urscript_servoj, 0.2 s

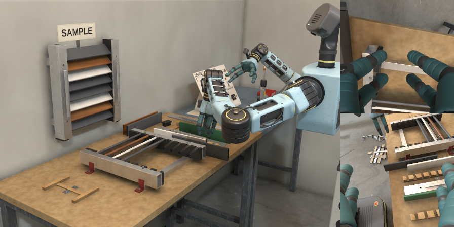R joints 44 47 -16 103 113 -87 56, 468 -150 322, 5 88 -48, 98 -13 -13, 112, tips 19 -66 131, 19 66 131, -19 66 131, -19 -66 131. L joints 56 62 -46 121 78 -106 -30, 425 258 174, 9 1 -100, -16 99 0, 26, tips 19 21 131, 19 -21 131, -19 -21 131, -19 21 131. Torso joints 699. Base. Camera -268 1553 694, 53 -79 -29, -83 -56 1
servoj([0.7724, 0.8263, -0.2828, 1.8057, 1.9688, -1.5206, 0.9721]) # right
rq_move(0) # right
set_thumb([0.019, -0.066, 0.131]) # right
set_index([0.019, 0.066, 0.131]) # right
set_middle([-0.019, 0.066, 0.131]) # right
set_ring([-0.019, -0.066, 0.131]) # right
servoj([0.9758, 1.0737, -0.8103, 2.1147, 1.3631, -1.8486, -0.5187]) # left
rq_move(197) # left
set_thumb([0.019, 0.021, 0.131]) # left
set_index([0.019, -0.021, 0.131]) # left
set_middle([-0.019, -0.021, 0.131]) # left
set_ring([-0.019, 0.021, 0.131]) # left
set_torso([0.699])
set_base([0.000, 0.000, 0.0000])

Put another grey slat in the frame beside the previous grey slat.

servoj([0.7711, 0.8270, -0.2814, 1.8074, 1.9698, -1.5202, 0.9724]) # right
servoj([0.9845, 0.9092, -0.9065, 2.1512, 1.1752, -1.8052, -0.4433]) # left
rq_move(196) # left
set_base([0.000, 0.000, 0.0002])
